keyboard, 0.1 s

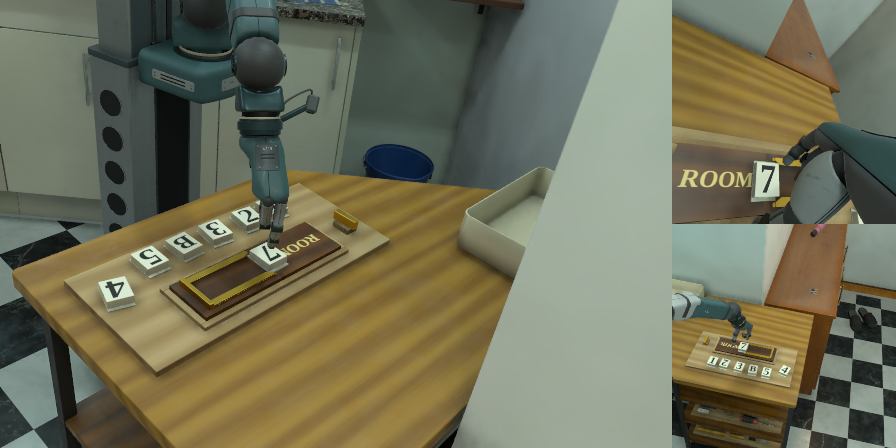R -27 568 833, -1 98 22, 22 21 -95, 46, tips 15 5 124, 15 88 125, 6 44 74. Camera 660, 8 56 83, 99 -14 0

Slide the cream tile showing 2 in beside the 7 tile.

> a2 f1 w4 i4 e8 l2 x1
